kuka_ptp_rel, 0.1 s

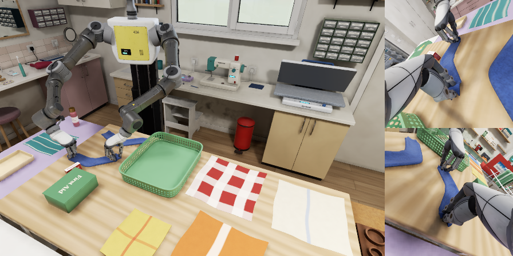R joints 55 32 -58 52 99 -50 -56, 755 -185 878, 2 4 -100, 38 92 4, 0, tips 16 35 136, 25 49 134, 6 52 135, -11 51 132. L joints 61 25 -76 61 88 -32 -24, 747 37 878, 3 -5 -100, -48 88 -6, 12, tips 14 -26 135, 25 -52 135, 6 -57 136, -11 -57 132. Torso joints 875. Base. Camera 1617 494 1658, -83 -5 -55, -7 100 2

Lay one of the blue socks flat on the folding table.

R: PTP_REL {A1 0.07, A2 -0.09, A3 0.00, A4 -0.08, A5 -0.03, A6 -0.01, A7 0.04}
R: SET_thumb({thumb_x 0.0, thumb_y 1.9, thumb_z -0.1})
L: PTP_REL {A1 0.02, A2 -0.09, A3 0.03, A4 -0.12, A5 0.02, A6 -0.02, A7 -0.05}
L: GRIP(0.3)
L: SET_thumb({thumb_x 0.4, thumb_y -1.6, thumb_z 0.1})
L: SET_middle({middle_x 0.0, middle_y 1.6, middle_z 0.1})
L: SET_ring({ring_x 0.0, ring_y 1.5, ring_z 0.0})
